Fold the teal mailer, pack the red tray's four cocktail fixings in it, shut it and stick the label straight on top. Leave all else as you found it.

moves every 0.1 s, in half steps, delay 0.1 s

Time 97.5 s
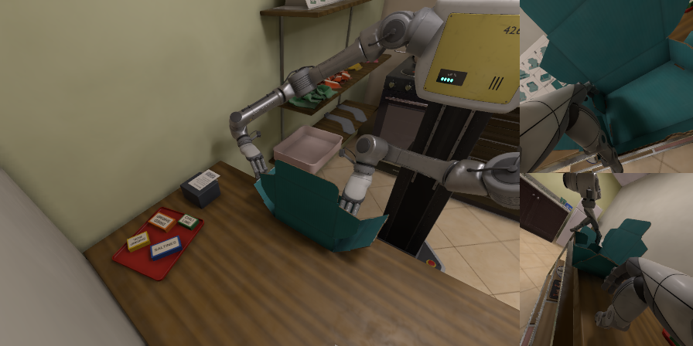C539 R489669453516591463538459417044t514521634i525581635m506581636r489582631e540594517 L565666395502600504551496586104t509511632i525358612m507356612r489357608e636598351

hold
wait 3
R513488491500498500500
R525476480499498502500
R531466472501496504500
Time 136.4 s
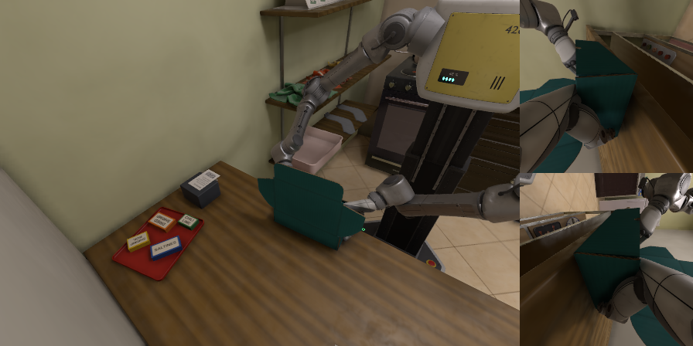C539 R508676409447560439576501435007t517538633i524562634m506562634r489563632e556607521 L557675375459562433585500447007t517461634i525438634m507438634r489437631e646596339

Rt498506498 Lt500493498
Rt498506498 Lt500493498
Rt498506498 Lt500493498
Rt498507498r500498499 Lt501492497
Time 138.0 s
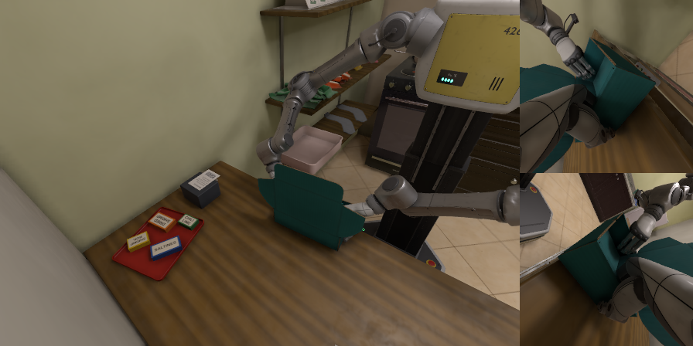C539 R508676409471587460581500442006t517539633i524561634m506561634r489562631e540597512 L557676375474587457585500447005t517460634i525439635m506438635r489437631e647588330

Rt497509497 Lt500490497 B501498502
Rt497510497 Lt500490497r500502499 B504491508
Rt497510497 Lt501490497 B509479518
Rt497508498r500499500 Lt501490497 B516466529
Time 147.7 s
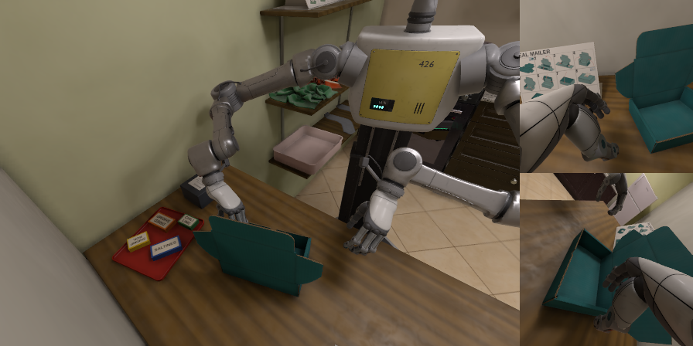C539 R466650370483596480576500435056t513514634i525587635m507587635r489588632e462590480 L553642353454588509519500598058t513486634i525412635m507412635r489412631e661614338

hold
hold
R476502510499508502500t500499500i500502500m500502500r500502500
R448504522496514505500t500497500i500503500m500503500r500503500
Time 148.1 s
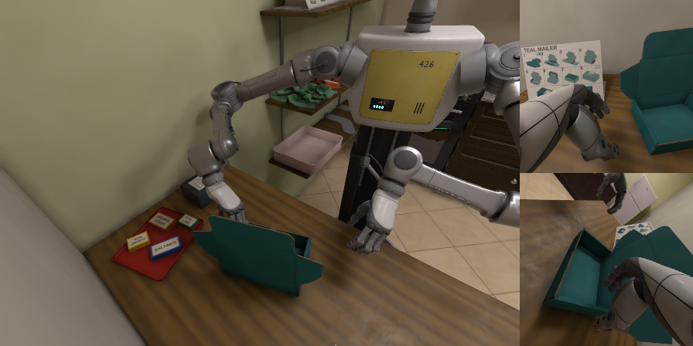C539 R466650370483596480576500435056t513514634i525587635m507587635r489588632e462590481 L553642353454588508518500598058t513486634i525412635m507412635r489412631e661615338

R419502532496518507500
R404500536496516507500
R397502532496518505500
R395506523496518507500
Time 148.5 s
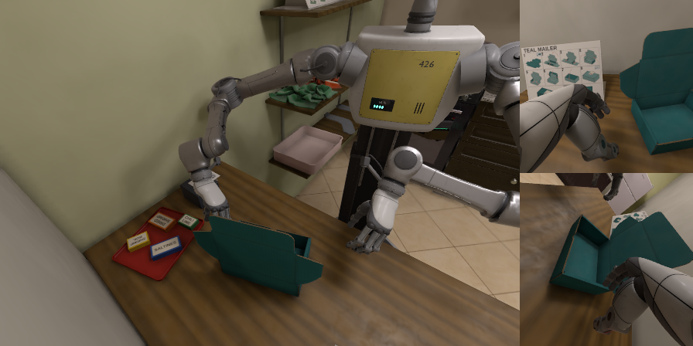C539 R448651376477595480568501427062t512512634i525590635m507590635r489590632e462587486 L553642353454588508518500598058t513486634i525412635m507412635r489412631e661615338

R396512507495520509500
R397516490493522508500
R397520480493524508500
R401522477495524509500
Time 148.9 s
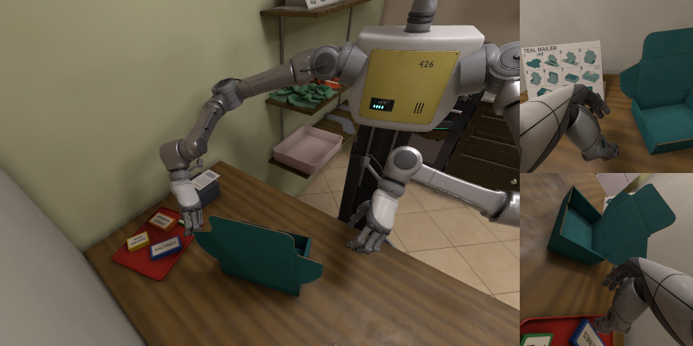C539 R425654376470593480556500417062t512512634i525590635m507590635r489590632e463591481 L553642353454588508518500598058t513486634i525412635m507412635r489412631e661615338

R408520479495524509500
R424516482495520509500
R455508489496512507500
hold
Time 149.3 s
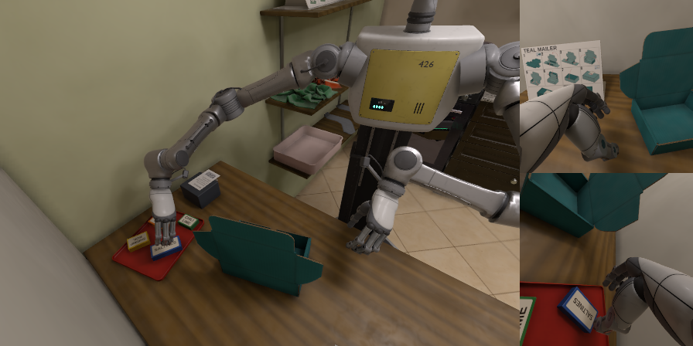C539 R407659372463591482543500410062t512512634i525590635m507590635r489590632e463596472 L553643353454588508518500598058t513486634i525412635m507412635r489412631e661615338

hold
hold
hold
hold
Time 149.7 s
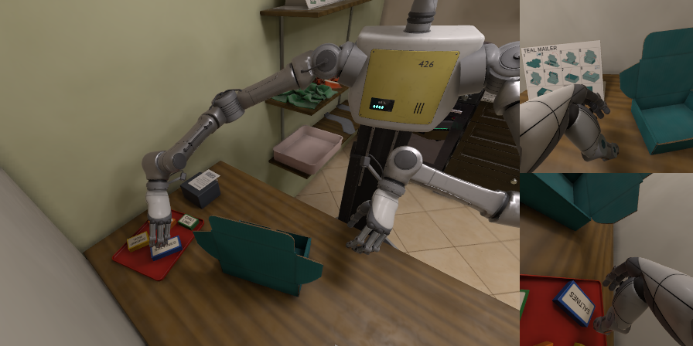C539 R406659372462591482543500410062t512512634i525590635m507590635r489590632e463596472 L553642353454588508518500598058t513486634i525412635m507412635r489412631e661615338

R502532501
R501562502
R504576501e514534469
R502562501
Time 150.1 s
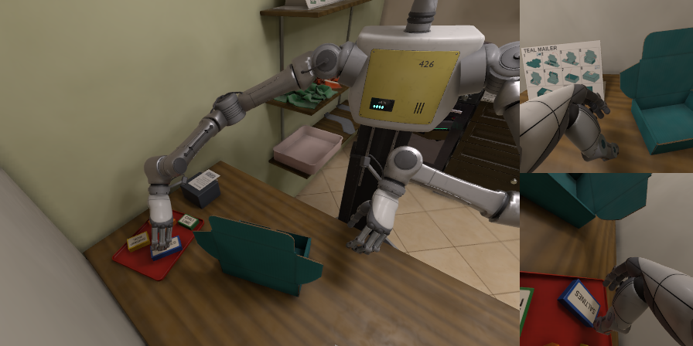C539 R406667372462591482543499410062t512512634i525590635m507590635r489590632e465601469 L553642353454588508518500598058t513486634i525412635m507412635r489412631e661615338

R504550501
R503536503
R503518503
hold
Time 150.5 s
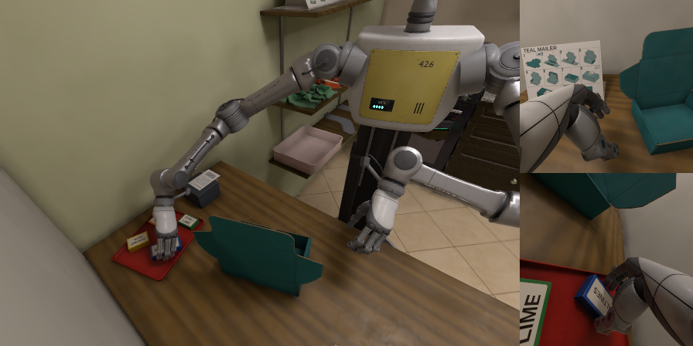C539 R406677372462591481543499410062t512512634i525590635m507590635r489590632e467604466 L553642353454588508518500598058t513486634i525412635m507412635r489412631e661615338

hold
hold
Rt500502500i501498500m499498500r500498500
R504500501502500501500t501505500i501495500m499495500r500495500
Rm500495500
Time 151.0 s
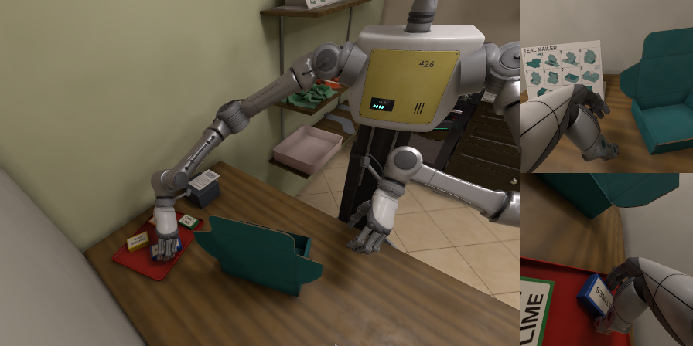C539 R406677372462591481543499410058t512514634i524589635m506588635r489588632e467604466 L553642353454588508518500598058t513486634i525412635m507412635r489412631e661615338

Rt501504500i500495500m500495500r500495500
Rt501504500i500495500m500495500r500495500
Rt501504500m500495500r500494500
Rt500499500i501495500m500500499r500494500
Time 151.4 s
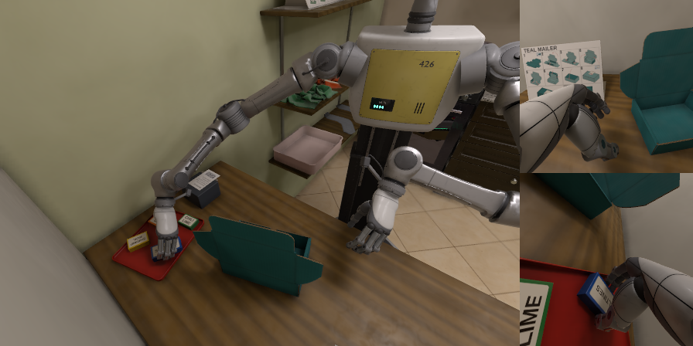C539 R406677372462591481543499410051t513517634i524585635m506583636r489581632e467604466 L553642353454588508518500598058t513486634i525412635m507412635r489412631e661615338

Rm500500499r500494500
Ri501495500r500494500
Rr500500499
R501502504i500495500m500501500
Ri500495500
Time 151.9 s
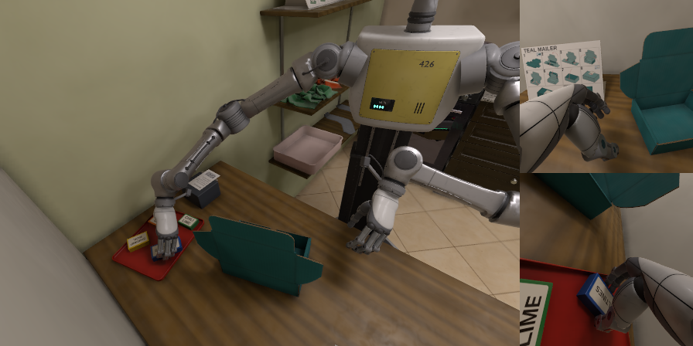C539 R406677372462590481543499410051t513515634i525582635m506583635r489577631e467604466 L553642353454588508518500598058t513486634i525412635m507412635r489412631e661615338

hold
Rt500506499i500498499m500499500
Rt501510499i500497499m500498500
Rt501513498i500494499m500497500r500499500
Rt500511499i500493500
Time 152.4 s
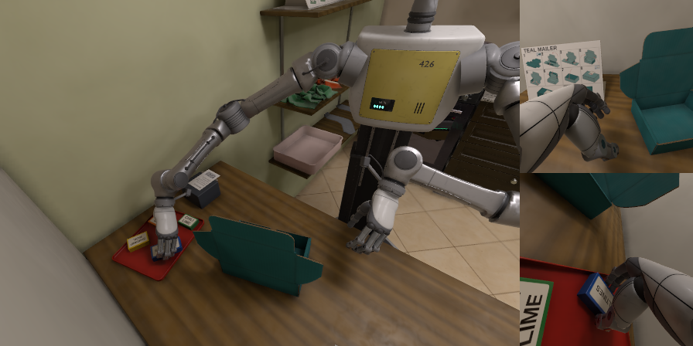C539 R406677372462591481543499410048t513518634i525582635m506583635r489578631e467604466 L553642353454588508518500598058t513486634i525412635m507412635r489412631e661615338

Rt500511499i500492500m500496500
Rt500511498
Rt500511498m500496499r500499500
R501500502t500511499
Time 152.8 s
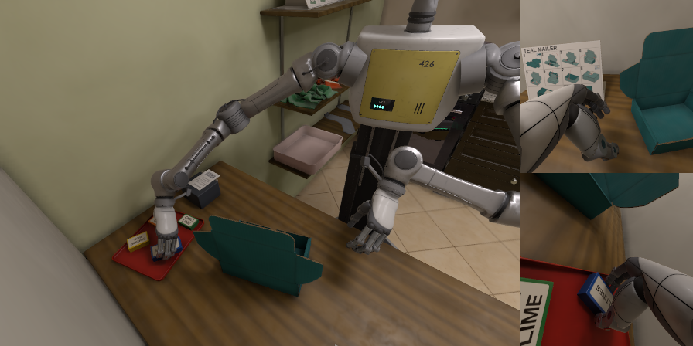C539 R406677372462591481543499410047t513519634i525582636m506582635r489577631e467604466 L553642353454588508518500598058t513486634i525412635m507412635r489412631e661615338

R501490502t500511499
R503476503t500511499
R507448504502498501500t500511498i499492498r500499500
R519428506500494500500t500511498
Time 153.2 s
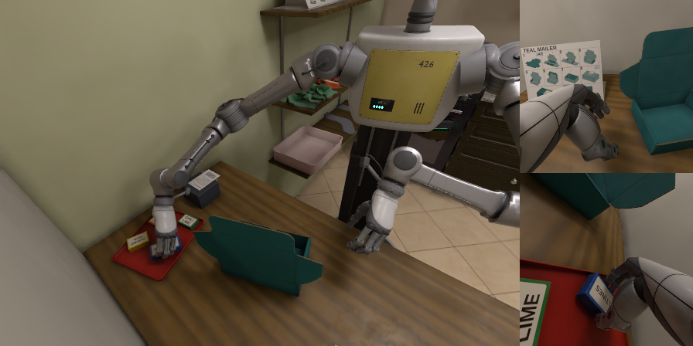C539 R406673372462591482543500410047t513518634i525581636m507582635r489577631e466602468 L553643353454588508518500598058t513486634i525412635m507412635r489412631e661615338

R542422513500484500500t500511498
R568430518500474500500t500512498
R589442522500464500500t500512498
R601450524500458500500t500512498
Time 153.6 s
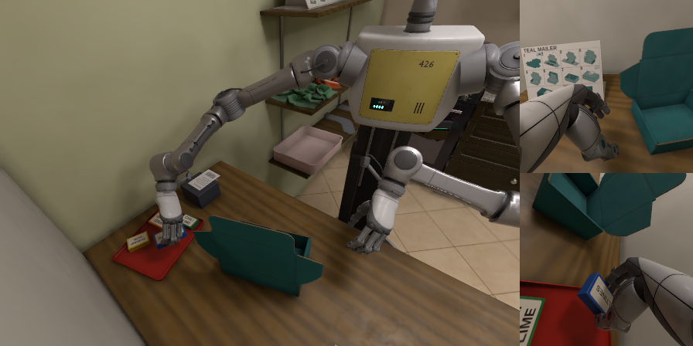C539 R418659375465590476557500418047t513518634i525581635m506582635r489577631e464594479 L553642353454588508518500598058t513486634i525412635m507412635r489412631e661615338

R608458524500454500500t500512498
R609462518501456498500t500512498e497474530
R614472503501458498500t500512498e497484512
R615482486501462498500t499511499e497496495
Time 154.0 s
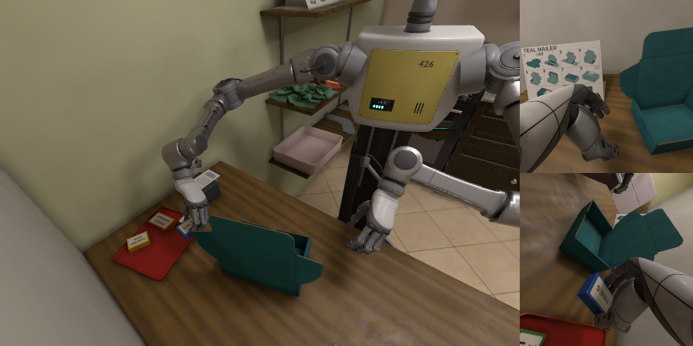C539 R440652378473590466579501439047t513518634i525581635m506582635r489577631e463589487 L553642353454588508518500598058t513486634i525412635m507412635r489412631e661615338

R615492472501466498500t499511499
R616496461501470498500t499512498
R615500457501476498500t499512498i500493499
R614500455499482498500t499512498
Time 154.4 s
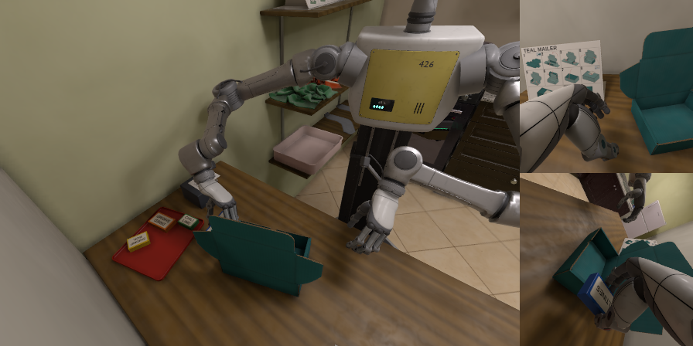C539 R463651370481591462590501456047t513518634i525581635m506582635r489576631e463592483 L553642353454588508518500598058t513486634i525412635m507412635r489412631e661615338

R612502454499488498500t499512498
R612502452500490500500t499512498
R611502450500492500500t499512498
R609502451498494499500t499512498
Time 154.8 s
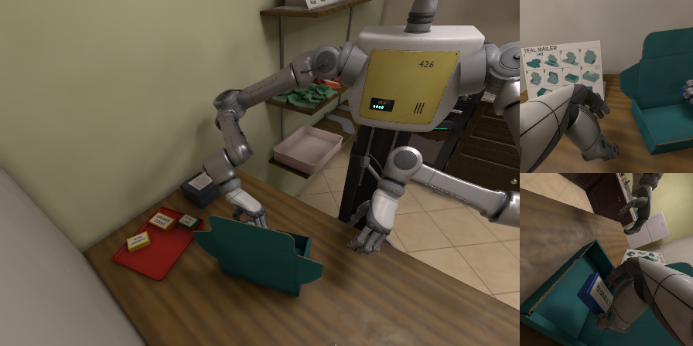C539 R486652360484591461593501463047t513518634i525581635m507582635r489577631e465599473 L553642353454588508518500598058t513486634i525412635m507412635r489412631e661615338

R600504457498494499500t499512498
R586502465t499512499
R552500480t499512499 L503498503
R523498494499498498500t499512498
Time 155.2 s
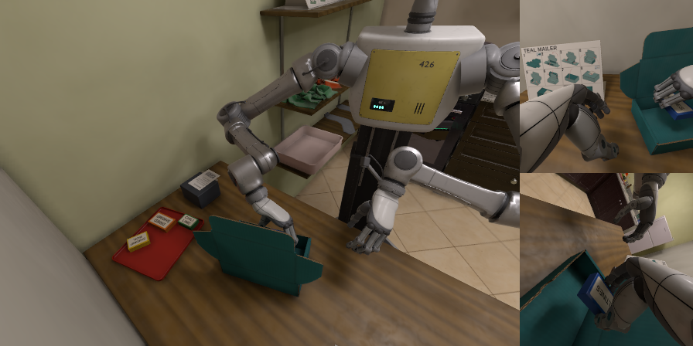C539 R502653353485591460594501466047t513518634i525581635m507582635r489577631e468607464 L553642353454588508518500598058t513486634i525412635m507412635r489412631e660615338

Rt499512498
Rt499512498
Rt499512498r500499500
Rt499512498
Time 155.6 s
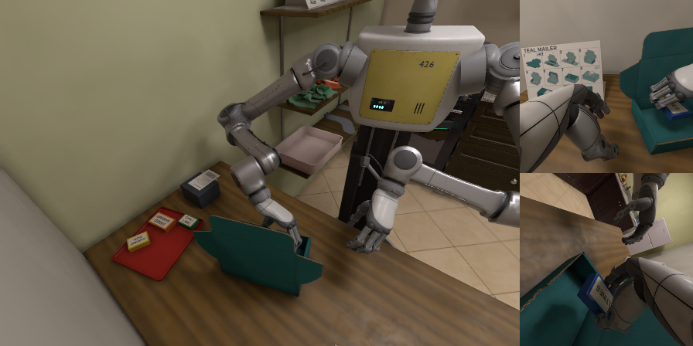C539 R502653353486591460594499466047t513518634i525581635m507582635r489577631e468607464 L553642353454588508518500598058t513486634i525412635m507412635r489412631e660615338

R502508501t499512498
R503524503499502502500t499512498
R503544505t499512498
R503560505500502500500t499512498
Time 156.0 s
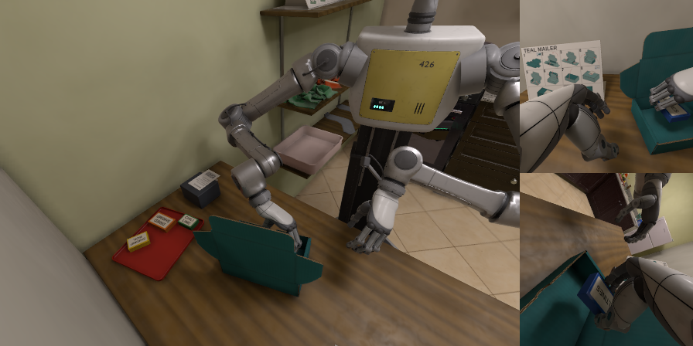C539 R502658353485590460594500466047t513518634i525581635m507582635r489576631e469609465 L553642353454588508518500598058t513486634i525412635m507412635r489412631e660615338

R501568502t499511499
R502564501t499511499
R504554501t499512499
R503546503t499512498
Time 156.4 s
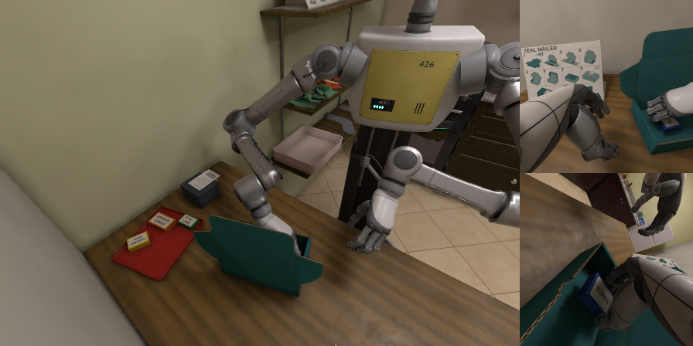C539 R502671353486591460594499465047t513518634i525581635m507582635r489576631e473615465 L553642353454588508518500598058t513486634i525412635m507412635r489412631e660615338

R503534503t499512498
R501524502t499512498i499493499
R502516501t499512498
Rt499512498
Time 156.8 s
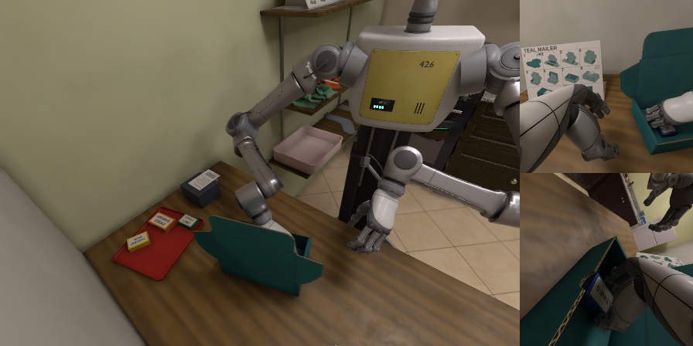C539 R502677353486590460594499465047t513518634i525581635m507582635r489576631e475617465 L553642353454588508518500598058t513486634i525412635m507412635r489412631e660615338

R504502501t499512498
Rt499512498
Rt499512498
Rt499506500i500497500m500498500
Rt500501500i500501500m500501500
Rt500499500r500501500
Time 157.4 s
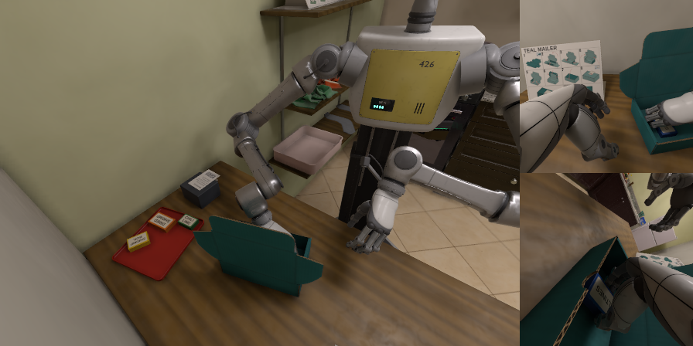C539 R502677353486590460594499465048t513517634i525581635m507582635r489576631e475617465 L553642353454588508518500598058t513486634i525412635m507412635r489412631e660615338

Rm500501500r500502500
Ri500502500m500501500
Rt500499500m500502500r500503500
Rt499496500i500507500m500505500r500507500
Rt499494500i501510501m500507500r500514500
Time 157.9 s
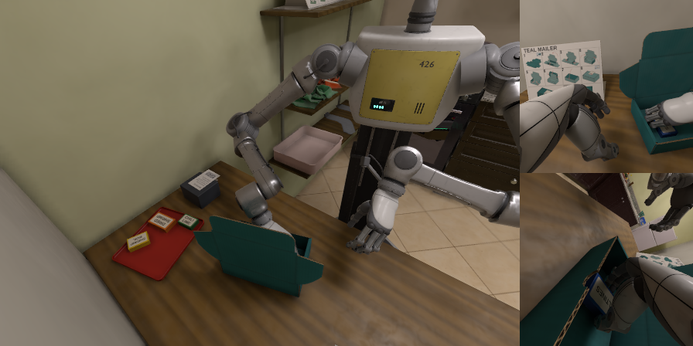C539 R502677353486590460594499465054t513514634i524583635m507585635r489580631e475617465 L553642353454588508518500598058t513486634i525412635m507412635r489412631e660615338

Rt499497500i501511501
Ri501511501r500506501
Ri501509500
Ri502507500
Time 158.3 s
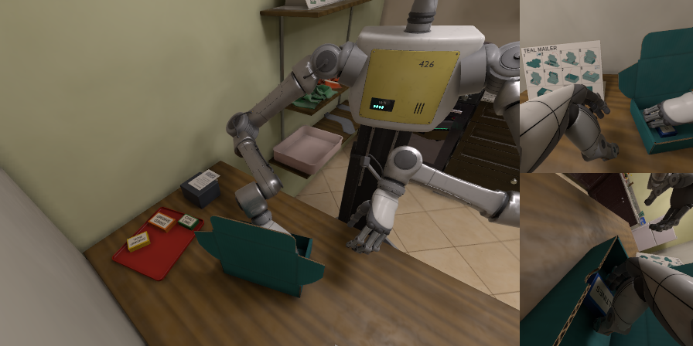C539 R502677353486590460594499465064t512511634i524591636m507590635r489591632e475617465 L553642353454588508518500598058t513486634i525412635m507412635r489412631e660615338

R504500501i502506500
R504494501
R504482501i501503500
R502462501i501500500
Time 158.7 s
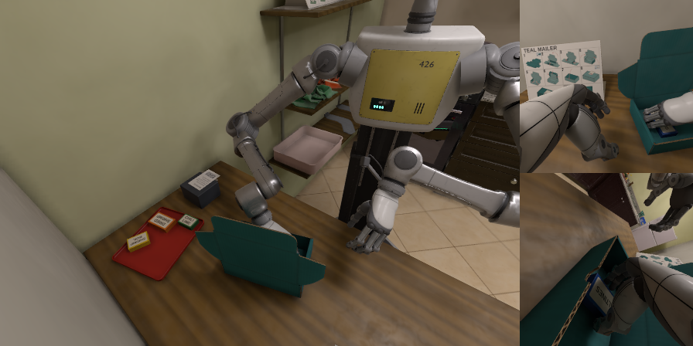C539 R502676353486591460594499465066t512511634i526596636m507590635r489591632e474617465 L553643353454588508518500598058t513486634i525412635m507412635r489412631e660615338

R502438501i499495500
R501416502i499495500
R494408507500502500500i499496500
R475414513502504501500
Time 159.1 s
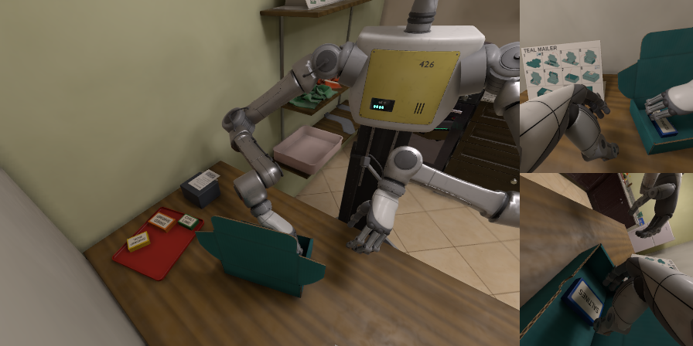C539 R502661354485590460594500465064t512511634i525591636m507590635r489591632e470610466 L553642353454588508518500598058t513486634i525412635m507412635r489412631e660615338

R451436525502506499500
R426462538501510496500e479456542
R407482547501512496500e485462556
R399490551501514496500
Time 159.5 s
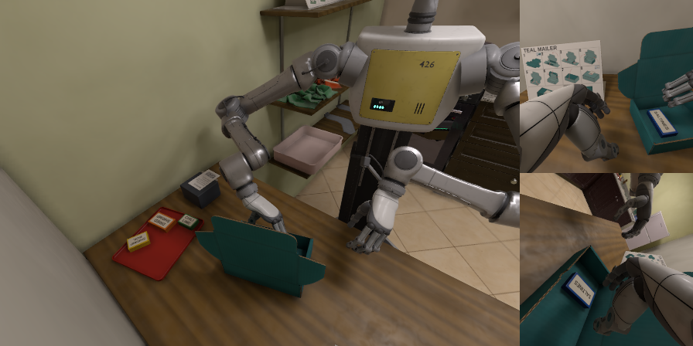C539 R488652360484591462591498459063t512511634i525591636m507590635r489591632e465600474 L553642353454588508518500598058t513486634i525412635m507412635r489412631e660615338

R397492551501514496500
R399492551503518497500
R399492551504526495500
R397494553505538491500
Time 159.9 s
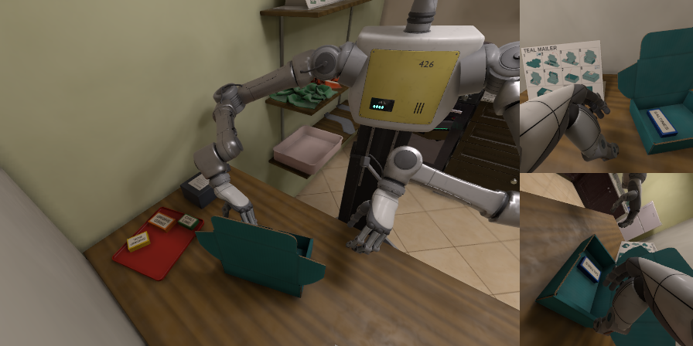C539 R466651371483592465585496447063t512511634i525591636m507590635r489591632e464592485 L553642353454588508518500598058t513486634i525412635m507412635r489412631e661615338

R398496555506548487500
R398498555506558485500
R397500551507562483500
R398504547507564483500
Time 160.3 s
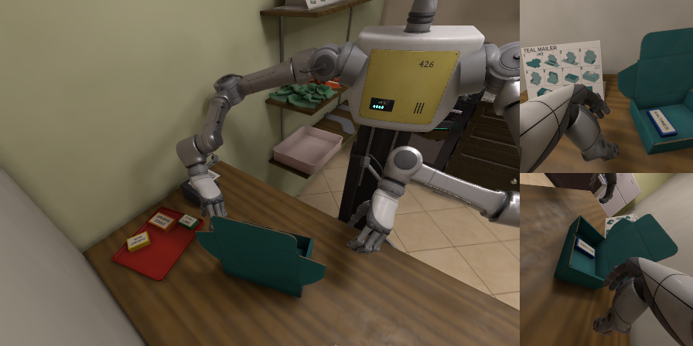C539 R444651382482596476558491419063t512511634i525591636m507590635r489591632e464587494 L553642353454588508518500598058t513486634i525412635m507412635r489412631e661615338

R398506543506564485500
R399512539506564485500e498486506
R399514537507566483500e497494495
R399514537507566483500
